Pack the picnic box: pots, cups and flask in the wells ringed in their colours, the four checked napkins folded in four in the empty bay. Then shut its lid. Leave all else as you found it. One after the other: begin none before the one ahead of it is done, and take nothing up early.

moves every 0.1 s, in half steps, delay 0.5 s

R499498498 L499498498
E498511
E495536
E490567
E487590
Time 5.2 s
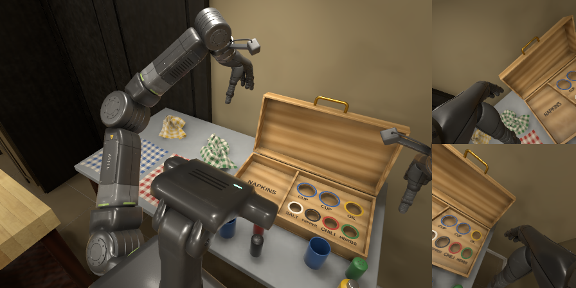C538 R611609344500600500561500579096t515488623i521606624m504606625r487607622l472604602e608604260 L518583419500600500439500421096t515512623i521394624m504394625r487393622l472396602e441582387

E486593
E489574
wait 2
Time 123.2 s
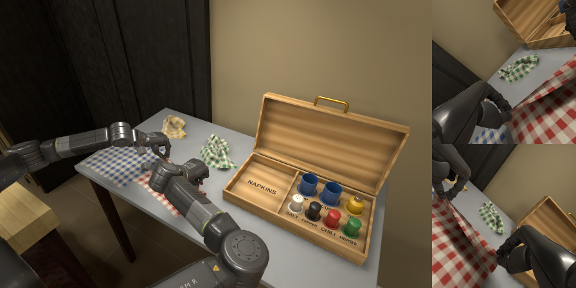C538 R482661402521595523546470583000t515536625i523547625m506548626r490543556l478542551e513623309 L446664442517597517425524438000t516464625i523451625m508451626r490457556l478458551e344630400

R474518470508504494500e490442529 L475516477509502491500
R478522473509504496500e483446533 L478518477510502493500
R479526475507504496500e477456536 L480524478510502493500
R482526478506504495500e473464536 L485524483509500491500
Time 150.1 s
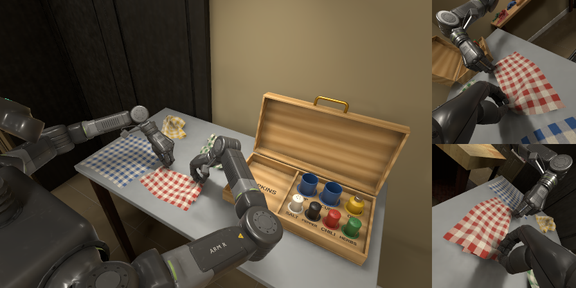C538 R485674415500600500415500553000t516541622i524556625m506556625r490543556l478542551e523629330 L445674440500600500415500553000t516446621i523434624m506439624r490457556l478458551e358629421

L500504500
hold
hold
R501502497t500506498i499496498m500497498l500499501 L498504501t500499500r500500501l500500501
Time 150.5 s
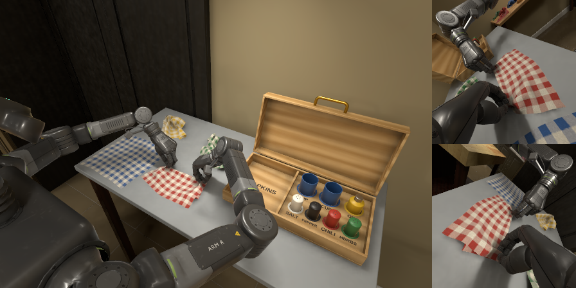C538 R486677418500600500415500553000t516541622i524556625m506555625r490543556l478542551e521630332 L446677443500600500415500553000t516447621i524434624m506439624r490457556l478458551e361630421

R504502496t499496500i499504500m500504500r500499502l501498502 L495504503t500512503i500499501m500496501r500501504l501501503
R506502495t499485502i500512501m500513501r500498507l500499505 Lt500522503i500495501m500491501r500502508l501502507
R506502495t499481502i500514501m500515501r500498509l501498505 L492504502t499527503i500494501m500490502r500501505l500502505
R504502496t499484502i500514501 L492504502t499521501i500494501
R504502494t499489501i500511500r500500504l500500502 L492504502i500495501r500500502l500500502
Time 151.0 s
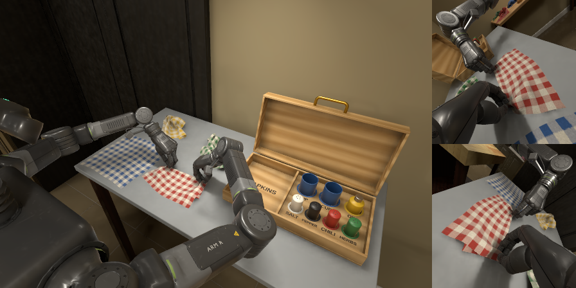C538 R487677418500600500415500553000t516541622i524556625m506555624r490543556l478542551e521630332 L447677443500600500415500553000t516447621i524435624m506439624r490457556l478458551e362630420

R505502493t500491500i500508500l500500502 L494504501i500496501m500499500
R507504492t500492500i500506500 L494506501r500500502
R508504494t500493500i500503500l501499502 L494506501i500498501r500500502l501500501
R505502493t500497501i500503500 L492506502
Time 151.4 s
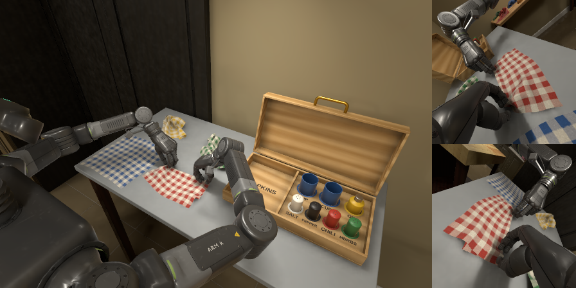C538 R488677418500600500415500553019t515531624i524564625m506566625r490541562l478540555e521630332 L446677444500600500415501553019t516465624i524432624m506431625r490459562l479460557e361630420

R505502493t500506500i500497500m500497499r500500499 L492506502r500501501
R504502496t501514498i500493499m500495498r500500497l500501498 L492506502i500501500r500501501
R504502496t501516497i500490499m500494498l501500497 Li500502500
Rr500500497l501500497 L494506501i500503500
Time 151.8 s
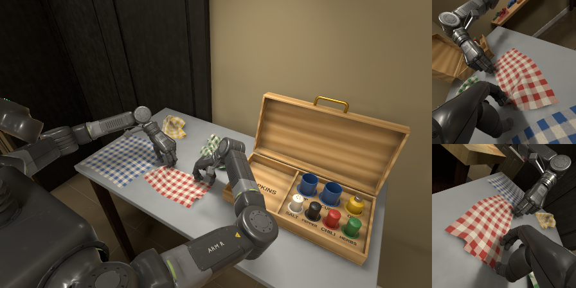C538 R489677417500600500415500553035t515522624i523575625m506571625r490541566l478539558e522630331 L445677445501600500415501553034t515477624i524428625m506429625r490459564l478460558e361630420

Rt500504499m500498500r500500497l501500498 Li500505500
Rt500498501i499495500r500500497l500500498
Rt499495502i500496500m500501501r500500497l500500498 Li500507499
R500498496t499494502i500497500l500501498 L496504500i500508499
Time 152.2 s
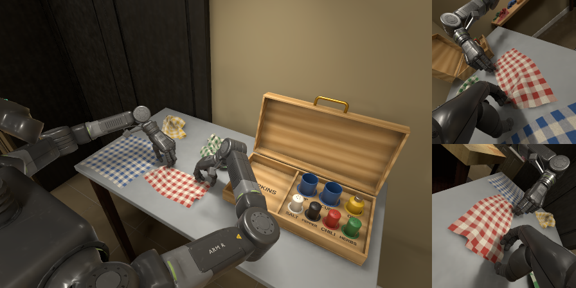C538 R490677417500600500415500553032t515526624i524576625m506569624r490541565l479539559e522630330 L444677445501600500415501553036t515477624i524425626m506428625r490460566l479461559e360630420

R501494497m500501501r499501499l500501499 L496496500i500508499e499490503
R501486497t500497501r499501501l500501501 L496486500i499509499
R501480497r500500502l500500502 L496478500i499507499
R498474496t500493501i500499500m500505501r500499505l500499505 L496468497500498500500i499503499
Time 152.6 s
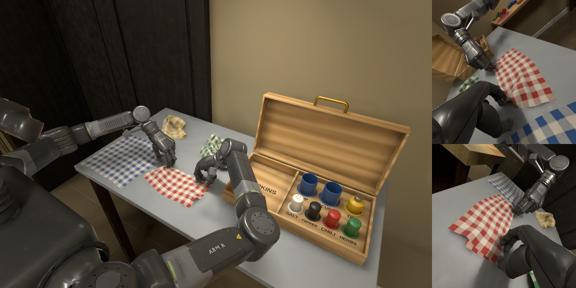C538 R490677417500600500415500553019t516535622i524574625m506565623r490540561l479539555e522630330 L444676445501600499415501553036t515477624i524424626m506428625r490460566l479461559e360630420

R497468495r500499505 L494458496i500497500
R491462495t500495500r500500504l500499504 L484452499500494500500i500495500
R481458494 L470450503500490500500
R470458493 L459452507500486500500
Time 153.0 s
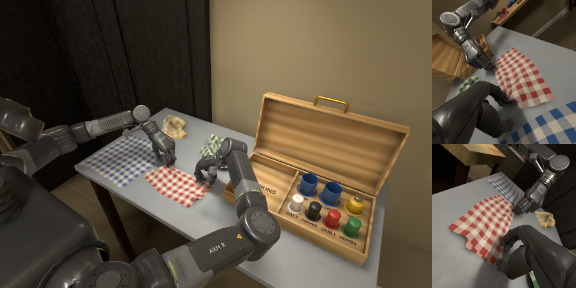C538 R490676416500600500415500553025t515529624i524572625m506566625r490541560l479540554e523629330 L443676446500600500415500553033t515477624i524431625m506428625r490460566l479461559e360629421

R462462490 L453456508500484500500
R456466488e501482506 L451458509500484500500
R454470487 L451458509500484500500
R456470488 L454460507500484500500
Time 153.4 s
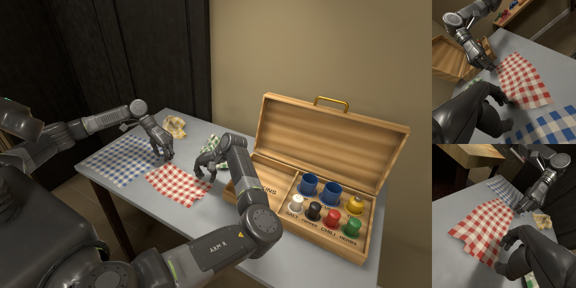C538 R489670416500600500415500553033t515523625i524571625m506571625r490540565l478539559e523627330 L442668446500600500414500551033t515477624i523431625m506428625r490460566l479461559e357626421

R459474489 L455464504501484502500
R467478492 L462468505500488500500
R477484494 L473476504500492500500
R487490495 L485484501498494501500
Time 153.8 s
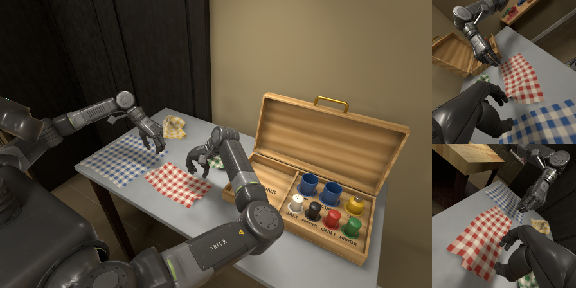C538 R482662415500600500415500553033t515522624i524571625m506571625r490540566l478539560e524624330 L432659448500600500409500542034t515477624i523429625m506428625r490460566l479461559e347622421

hold
hold
hold
R493502499t500496500i500504500m500505500
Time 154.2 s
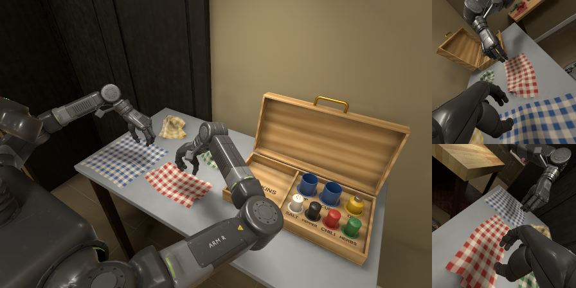C538 R473657413500600500415500553033t515522624i524571625m506571625r490540566l478539560e524622332 L423652449500600500405500531034t515477624i523429625m506428625r490460566l479461559e338619419

R486508503500502500500
R475516508500504500500
R469522513500504500500m500501500
R465528515500504500500
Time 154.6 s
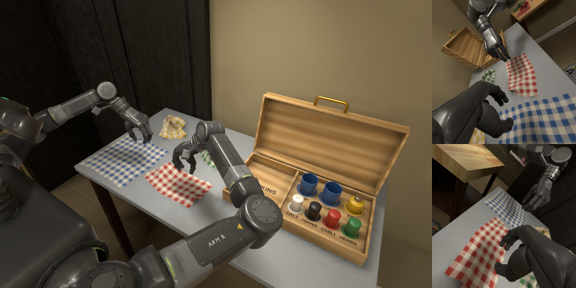C538 R471656413500600500415500553033t515522624i524571625m506571625r490540566l478539560e523621332 L421650450500600500404500529034t515477624i523429625m506428625r490460566l479461559e337618418

R465530515500506500500
R466534512501506502500
R471536510503504501500
R479542506502504499500e487516509
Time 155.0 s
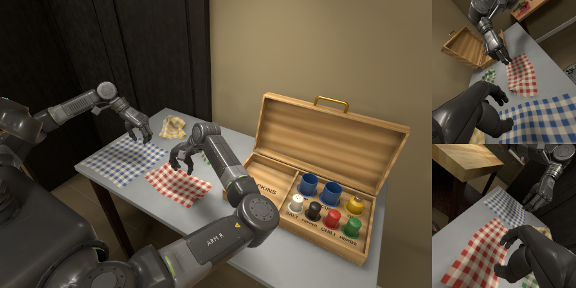C538 R468659414500600500416500555041t515519624i524575625m506576626r490540566l478539560e522622334 L421650450500600500404500529034t515477624i523429625m506428625r490460566l479461559e337618418

R488542504e489514505 Le498494501
R496532502
R497524499
R498518496
